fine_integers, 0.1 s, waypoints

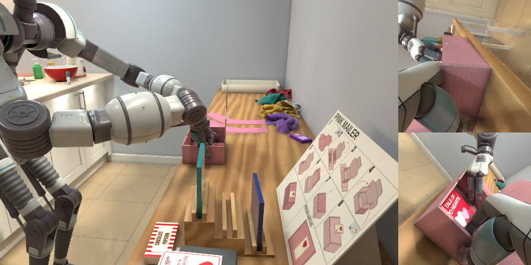R 799 -64 51, 29 12 -95, -8 99 10, 4, tips 21 44 152, 29 68 154, 5 69 154. L 794 167 28, 75 -13 -65, 7 99 -12, 4, tips 22 -41 153, 30 -65 154, 5 -66 154. Base. Camera 935 -1097 476, -15 94 -32, 99 16 -1
79854,-6388,5106,-919,28320,1646,406,2099,4412,15243,2916,6817,15426,549,6899,15423,79426,16719,2818,168,22883,-1705,412,2186,-4116,15252,3014,-6526,15421,506,-6612,15447,0,0,0

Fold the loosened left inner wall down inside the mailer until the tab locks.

79893,-6395,5053,-907,28381,1583,0,2358,6243,14610,2892,5541,14924,642,6301,15086,79232,16861,1221,371,22195,-1567,47,2383,-5692,14726,2933,-5339,14929,606,-6114,15148,-5,4,0
